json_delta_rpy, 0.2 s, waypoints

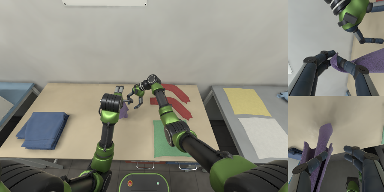R 586 83 957, -44 39 -81, -51 -85 -14, 40, tips 0 -30 146, 12 27 146, -12 28 146. L 587 144 1116, 95 1 -31, -31 9 -95, 0, tips 0 3 140, 12 -9 146, -12 -7 145. Base. Head 0 52. Camera 110 1 1661, 62 0 -78, 0 -100 0

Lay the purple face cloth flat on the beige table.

{"right": {"position": {"x": 0.0, "y": 10.3, "z": 8.3}, "rotation": {"roll": 0.3, "pitch": 3.9, "yaw": -2.7}, "thumb": {"thumb_x": 0.0, "thumb_y": 0.1, "thumb_z": -0.8}, "index": {"index_x": 0.0, "index_y": 0.4, "index_z": 0.1}, "middle": {"middle_x": 0.0, "middle_y": 0.4, "middle_z": 0.1}}, "left": {"position": {"x": 0.1, "y": 0.0, "z": 0.0}, "rotation": {"roll": 0.1, "pitch": 0.0, "yaw": 0.0}, "thumb": {"thumb_x": 0.0, "thumb_y": -17.2, "thumb_z": -10.0}, "index": {"index_x": 0.0, "index_y": 20.0, "index_z": -9.8}, "middle": {"middle_x": 0.0, "middle_y": 17.4, "middle_z": -9.6}}, "base": {"forward": -0.2, "left": -0.2, "turn_left": 0.0}, "head": {"pan": 0.2, "tilt": 0.0}}
